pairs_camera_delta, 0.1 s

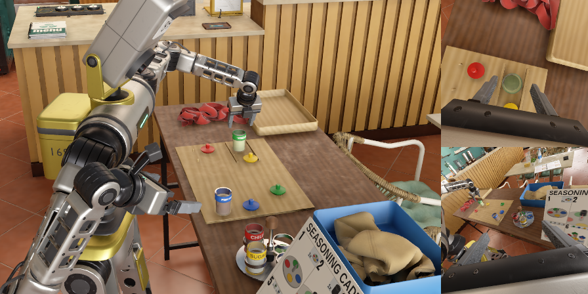R -93 90 1091, 54 13 83, 73 42 -54, 110. L 72 -88 1995, -12 61 78, 97 -11 23, 69. Base. Camera 949, 2 -89 -46

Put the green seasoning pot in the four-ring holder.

R: position x=+0 y=+0 z=+0 | L: position x=+0 y=+3 z=+1 | base forward=+0 left=+0 turn_left=+0.0
